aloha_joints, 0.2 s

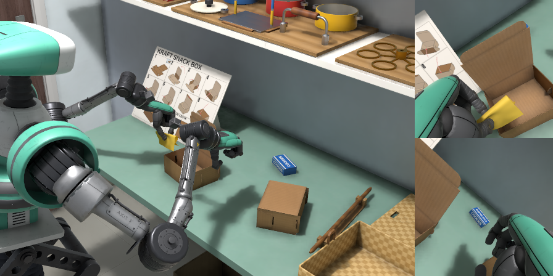R joints 45 43 -31 117 34 -74 31, 568 -162 143, 23 6 -97, 95 21 24, 20, tips 16 23 106, 17 72 108, 6 44 75, -10 40 66, -21 39 59. L joints 50 33 -39 120 33 -94 57, 511 82 135, 0 -19 -98, -100 -3 1, 0, tips 16 -38 123, 17 -53 124, 7 -45 63, -10 -43 56, -22 -42 51. Torso joints 219. Base. Camera -254 -1245 984, 50 72 -49, 82 -57 0
[0.878, 0.569, -0.678, 2.092, 0.579, -1.647, 0.987, 0.00, 0.016, -0.038, 0.123, 0.017, -0.053, 0.124, 0.007, -0.045, 0.063, -0.010, -0.043, 0.056, -0.022, -0.042, 0.051, 0.778, 0.755, -0.541, 2.051, 0.601, -1.290, 0.549, 0.21, 0.016, 0.023, 0.106, 0.017, 0.072, 0.108, 0.006, 0.044, 0.075, -0.010, 0.040, 0.066, -0.021, 0.039, 0.059, 0.219, 0.000, 0.000, 0.000]

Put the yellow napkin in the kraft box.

[0.935, 0.451, -0.745, 1.987, 0.536, -1.606, 1.015, 0.00, 0.016, -0.044, 0.121, 0.018, -0.047, 0.122, 0.007, -0.044, 0.064, -0.010, -0.044, 0.056, -0.021, -0.041, 0.052, 0.777, 0.756, -0.540, 2.051, 0.602, -1.289, 0.549, 0.21, 0.016, 0.022, 0.107, 0.017, 0.072, 0.108, 0.006, 0.043, 0.075, -0.010, 0.040, 0.065, -0.021, 0.039, 0.059, 0.219, 0.000, 0.000, 0.000]
